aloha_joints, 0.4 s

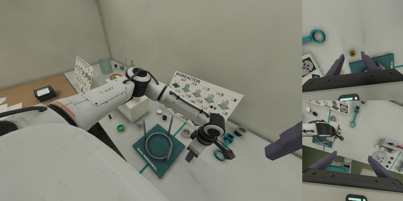R joints 132 43 -96 115 127 -98 72, 335 -162 1160, 0 0 -100, 0 -100 0, 128. L joints 84 9 -107 88 84 -71 -24, 422 -6 813, 0 0 -100, -97 26 0, 68. Torso joints 384. Base. Head 36 42. Camera 137 49 1360, 60 44 -67, 59 -81 0
[1.461, 0.159, -1.875, 1.535, 1.471, -1.247, -0.427, 0.53, 2.301, 0.753, -1.681, 1.999, 2.217, -1.706, 1.262, 1.00, 0.384, 0.000, 0.000, 0.000, 0.630, 0.734]

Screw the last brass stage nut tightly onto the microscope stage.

[1.400, 0.141, -1.901, 1.479, 1.426, -1.205, -0.442, 0.35, 2.301, 0.753, -1.681, 1.999, 2.217, -1.706, 1.262, 1.00, 0.384, 0.000, 0.000, 0.000, 0.629, 0.734]
